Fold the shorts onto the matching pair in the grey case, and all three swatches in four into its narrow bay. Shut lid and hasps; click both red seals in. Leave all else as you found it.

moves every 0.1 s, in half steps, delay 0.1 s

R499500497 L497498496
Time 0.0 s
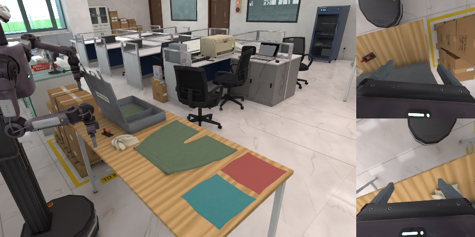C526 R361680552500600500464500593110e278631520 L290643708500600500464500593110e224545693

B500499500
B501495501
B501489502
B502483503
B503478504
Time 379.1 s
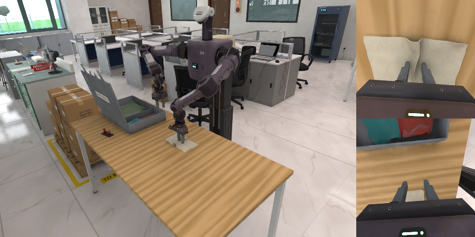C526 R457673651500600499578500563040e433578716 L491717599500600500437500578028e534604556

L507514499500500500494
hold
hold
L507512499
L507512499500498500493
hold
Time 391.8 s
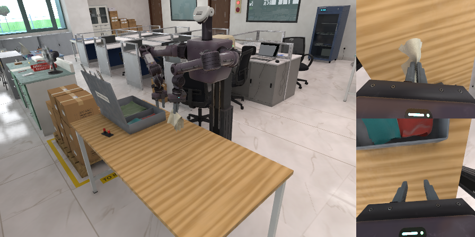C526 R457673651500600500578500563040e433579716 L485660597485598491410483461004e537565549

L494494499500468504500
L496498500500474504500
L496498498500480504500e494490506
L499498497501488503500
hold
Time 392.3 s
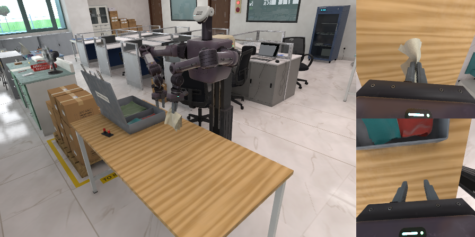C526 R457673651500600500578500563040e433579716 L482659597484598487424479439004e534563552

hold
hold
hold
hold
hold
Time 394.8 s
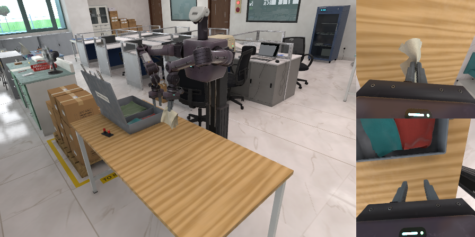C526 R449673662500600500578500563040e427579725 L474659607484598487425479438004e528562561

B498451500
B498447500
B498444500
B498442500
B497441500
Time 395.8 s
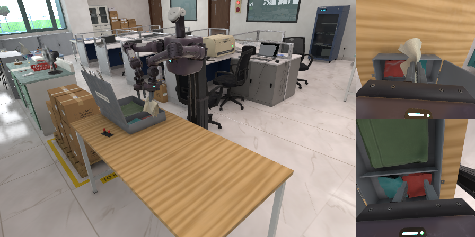C526 R413673711500600499578500563040e391579773 L438659657484598487425479438004e492562609

B498455501
B498460500
B498466499
B499473500
B500480500
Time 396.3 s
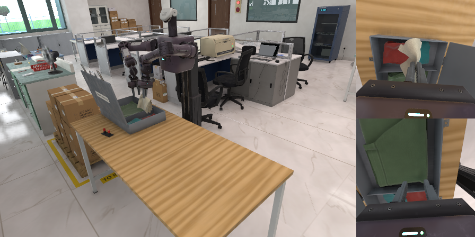C526 R399673729500600499578500563040e376579792 L424659675484598487425479438004e478562628

B500487500
hold
hold
hold
hold
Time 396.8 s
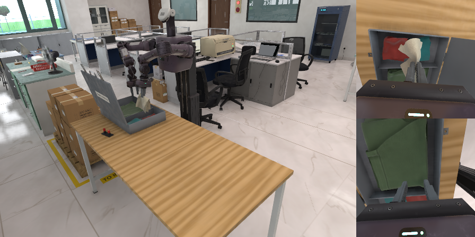C526 R396673732500600500578500563040e373579797 L422659678484598487425479437004e474562633

hold
hold
L476508485490500502500
L454516467481502501500
L445518462478502502500
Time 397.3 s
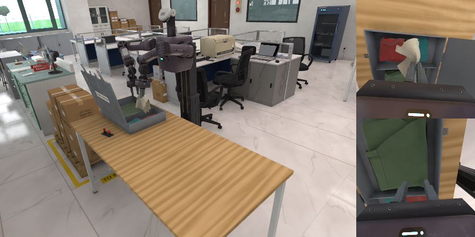C526 R396673732500600499578500563040e373579797 L418660675483597482425476439004e472562635

L445518464478502502500
L445518464478502504500
R504498500 L451516465480502503500e461508540
L471508478487500502500
hold
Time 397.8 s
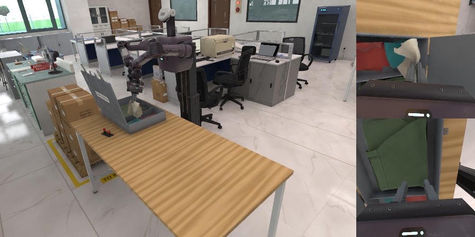C526 R396673732500600499578500563040e373579797 L402666666482592465424464446004e461565645

L504498500499500502500
hold
hold
hold
hold
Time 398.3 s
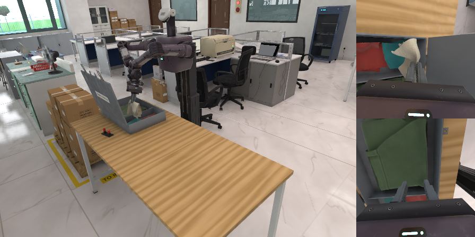C526 R397673732500600500578500563040e373579797 L402665666481591464424463446004e460565646

hold
hold
hold
hold
hold
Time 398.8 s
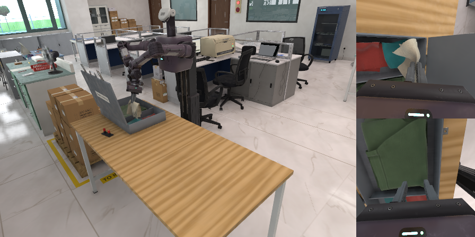C526 R396673732500600499578500563040e373579797 L402665666481591464424463446004e460565646

L503498499
hold
hold
hold
hold
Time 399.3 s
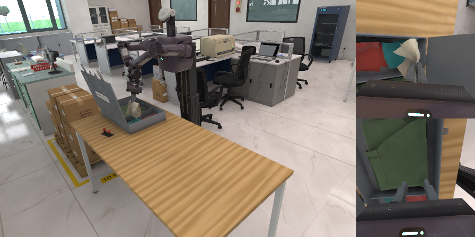C526 R396673732500600499578500563040e373579797 L402665666481591464424463446004e460565646

hold
hold
hold
hold
hold
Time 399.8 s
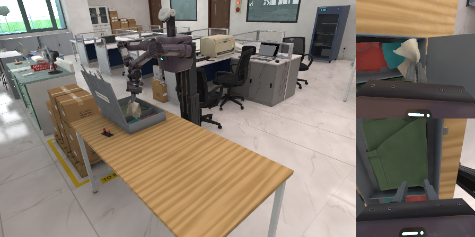C526 R396673732500600499578500563040e373579797 L402665666481591464424463446004e460565646

hold
hold
hold
hold
hold
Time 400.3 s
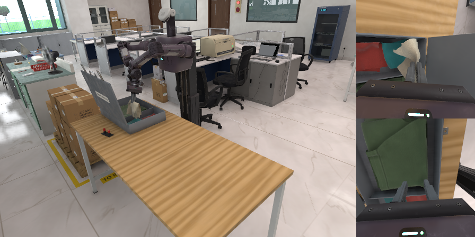C526 R396673732500600499578500563040e373579797 L402665666481591464424463446004e460565646

hold
hold
hold
hold
hold
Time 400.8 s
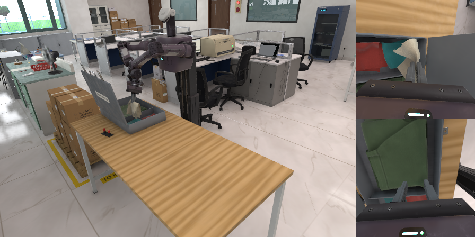C526 R396673732500600499578500563040e373579797 L402665666481591464424463446004e460565646

hold
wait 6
L497504494499500502500
L491508486498500504500
L485514481496502507500
L483518477495502509500
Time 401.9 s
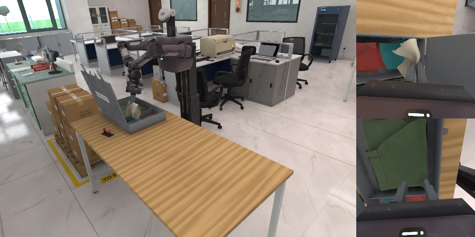C526 R396673732500600499578500563040e373579797 L400667664479591463425461447004e460565646

L483520477496500507500
L485522481496502507500
L487524482495502509500
L491526484498500508500
L490528485498500508500
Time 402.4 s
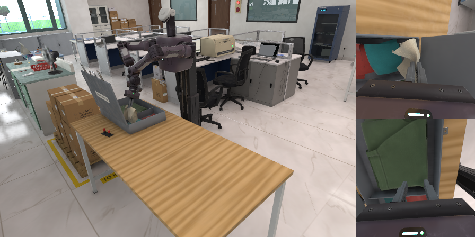C526 R396673732500600499578500563040e373579797 L395674658473587460427454450004e459569645

L491532486499502506500
L492532489499502506500
L495532488501500507500
L498530495501500507500e496516503
L504526502501500507500
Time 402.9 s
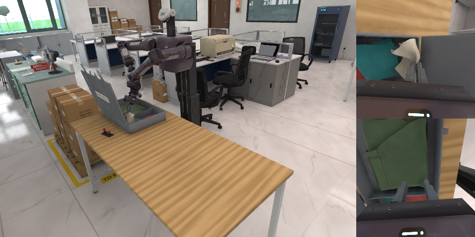C526 R396673732500600499578500563040e373579797 L392683655467585460429450450004e459575645

L511522513502500508500
L521520520505500507500e514526482
L526516523503500506500e517532480
L526512523503500506500
L525510525502500505500
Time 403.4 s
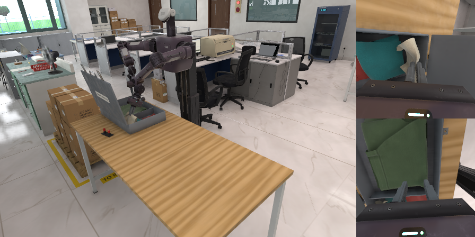C526 R396673732500600499578500563040e373579797 L396689659462584462432447449004e461581642

L525510525502500505500
L526508527502500505500
L525504525502500505500
L522502523
L518502517501500503500
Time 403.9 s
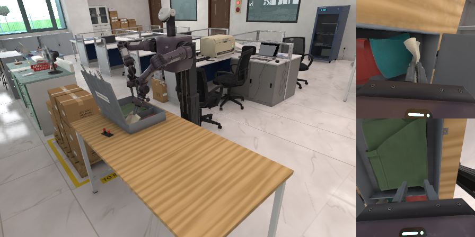C526 R396673732500600499578500563040e373579797 L402691666458583463435445448004e463584641

hold
L505498503
L502498501
hold
hold
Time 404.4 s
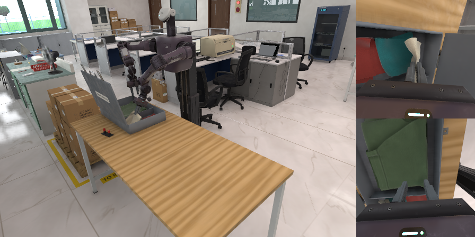C526 R396673732500600499578500563040e373579797 L404691668458583464435444448004e463585641

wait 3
L504498500
L508502506
L512506511499500502500
L516510517
L520512522501500503500e493510510
L520516522
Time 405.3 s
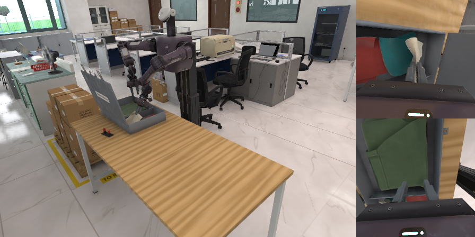C526 R396673732500600499578500563040e373579797 L406693670457583463435444448004e462587642

L521516520501500503500
L519518519
L518520517499500502500
L519522515
L518522514
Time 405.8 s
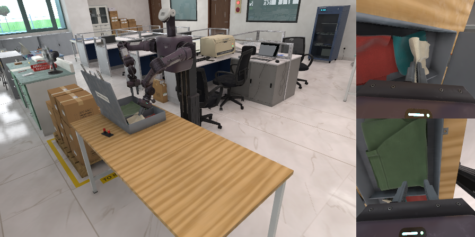C526 R396673732500600499578500563040e373579797 L410698675456582464436443448004e461592645

L518524514
L516526513
L513522509e509526500
L511516506e515526492
Le509514496
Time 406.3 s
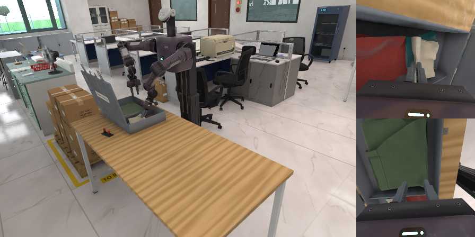C526 R396673732500600499578500563040e373579797 L414705679456582463436442449004e461598647

hold
L503498499
hold
hold
hold
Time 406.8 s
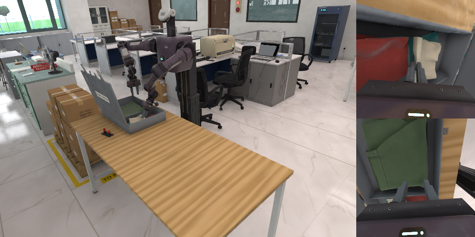C526 R396673732500600499578500563040e373579797 L415706679455582464436442449004e463600646

hold
L504498497
hold
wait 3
L505504503
L508508506500500500516
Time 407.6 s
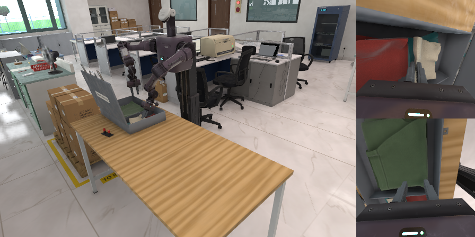C526 R396673732500600499578500563040e373579797 L415706679455582464436442448004e463600646

L510504507
L511494508502500501529
L511486508503500499500
L511482506502500496517
L511480506505500496500
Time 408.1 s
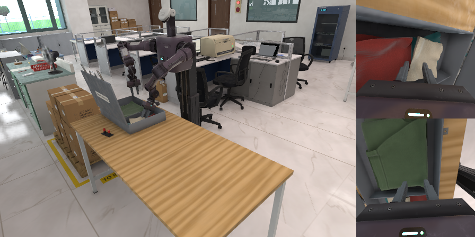C526 R396673732500600499578500563040e373579797 L417705681456583465436444448036e463601646

L510480507506500494500
L511480506506500492500
L509478505507500490500
L509478505507500490500
L508480506507500490503e502484492
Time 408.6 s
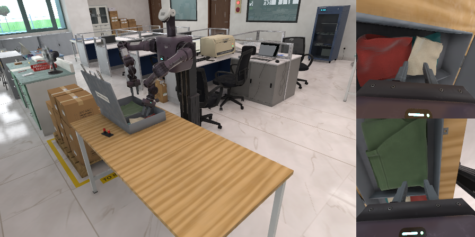C526 R396673732500600499578500563040e373579797 L419700683463588470432452445036e465598643

L506480506509500491500e502480492
L507478504509500491500
L508478502507500490500
L507478504507500490505
L505480503507500490500
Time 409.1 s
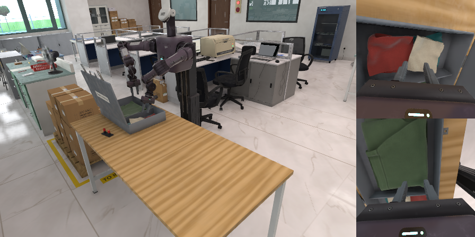C526 R396673732500600499578500563040e373579797 L421694684471593477428463442041e466593640

L504478502507500490500
L506478501507500490500
L505478503509498491500
L505480503509498491500
L504478502507500490503
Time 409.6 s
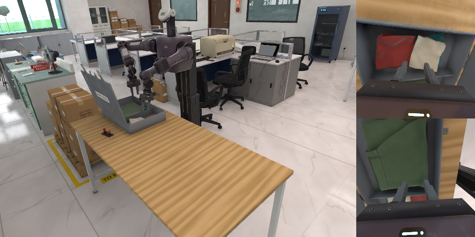C526 R396673732500600499578500563040e373579797 L421689684480597484425474439041e468590637

L504478500507502490500
L506478501507500490500
L505482503506500492500
L504488502506500494500
L503494499
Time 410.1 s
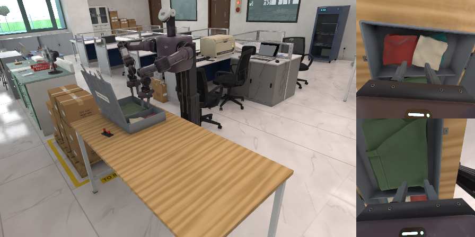C526 R396673732500600499578500563040e373579797 L422684685488599490423485438044e469587636

L503496499
hold
hold
L512506499501500498503
L524512497505500496505
L534518495506500494500
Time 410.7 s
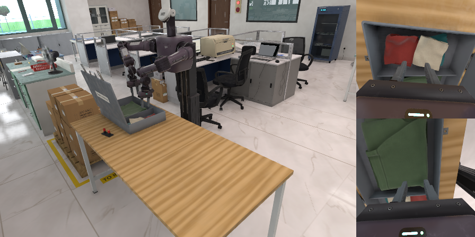C526 R396673732500600499578500563040e373579797 L423684685490599492423487437044e470587635

L538524493506500492508
L539530496506500492500
L534530495506500492503
L529532497506500492500e511514497
L524534497506500494500e508512498
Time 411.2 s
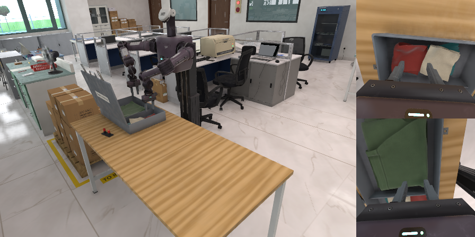C526 R397673732500600500578500563040e373579797 L432691683497600497422496437055e475591632

L519536499
L516538499501500498505
L514540499500500500500
L510540498
L508540498
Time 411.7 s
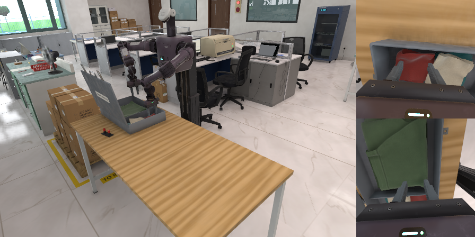C526 R396673732500600499578500563040e373579797 L436701683500600500422500437060e477596632

L505540498
L504532497
L504524497
L503512499
hold
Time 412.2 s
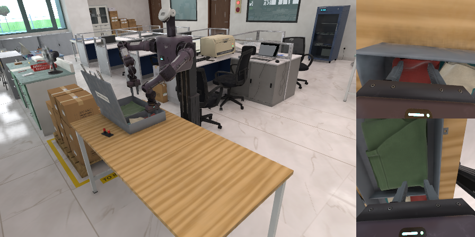C526 R396673732500600499578500563040e373579797 L437711682500600500422500437060e477602634

hold
L503500499
L503504499
L502508501
L502510501
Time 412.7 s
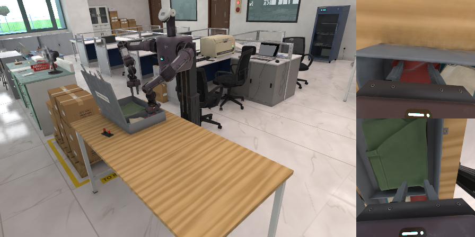C526 R396673732500600499578500563040e373579797 L437712682500600500422500437060e477602634

L502510501
L502510501
L504510500
L504510500e493500505
L503498499e500500500
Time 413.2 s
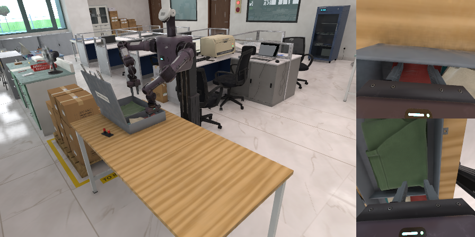C526 R397673732500600499578500563040e373579797 L437715682500600500422500437060e477604635

hold
hold
hold
hold
hold
L504486500
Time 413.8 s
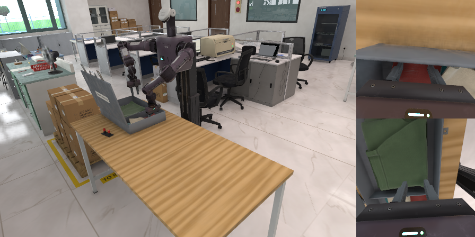C526 R396673732500600499578500563040e373579797 L437714682500600500422500437060e477604635

L504470500
L502454501
L501444503
L499438502
L497438501
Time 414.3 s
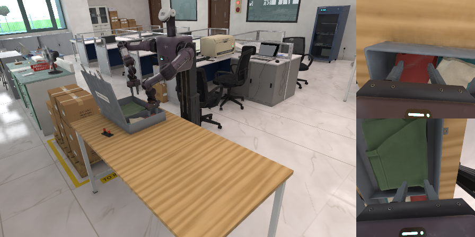C526 R396673732500600500578500563040e373579797 L437703683500600500422500437060e478599632

L496440503
L494440503e490464497
L490440502
L489442503
L492452502e491464500
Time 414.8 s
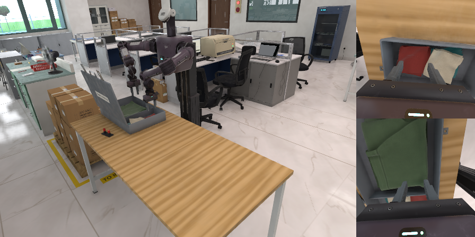C526 R396673732500600500578500563040e373579797 L435687683500600500422500437060e477590630

L495464502e487458502
L497480501e488470505
Le497492501
hold
L503500499
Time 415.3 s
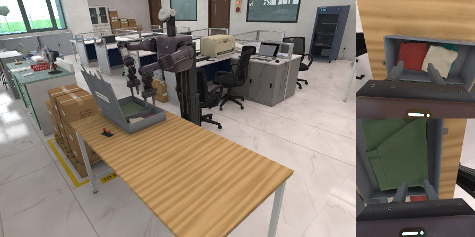C526 R396673732500600499578500563040e373579797 L433681683500600500422500437060e475583631

hold
hold
L502500501
hold
L504500502
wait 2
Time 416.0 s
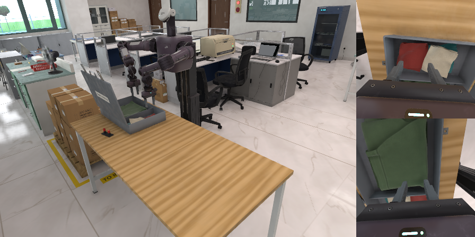C526 R396673732500600499578500563040e373579797 L433681684500600500422500437060e475583631

hold
R503494499 L502494501
R503482499e499486497 L502482501e496482503
R502466501e499468497 L503466499e500466500
R504454502e499456497 L503454499e500456500
R504450500e501458498 L503450499e500456500
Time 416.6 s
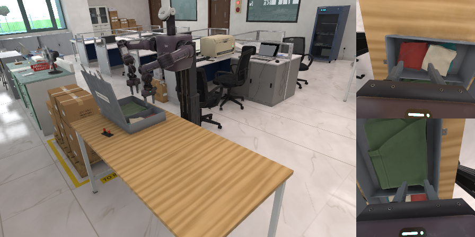C526 R396669732500600499578500563040e373575797 L433677684500600500422500437060e475579631

R504450500e499458497 L503450499e500456500
R504460500e499462497 L504460500e500462500
R503466499e499466497 L504466502e499468502
R503464499e500464496 L502466501e499466502
R502468501e498462495 L503470499e499462502
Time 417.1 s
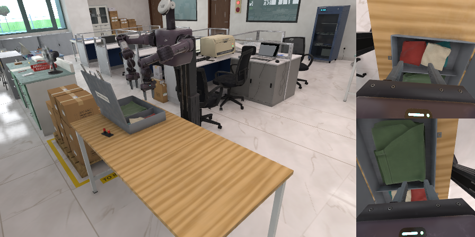C526 R396657732500600499578500563040e373564797 L433665684500600500423500437060e475568630

Re497476496 L504484500
R504496500
R503498499
hold
hold
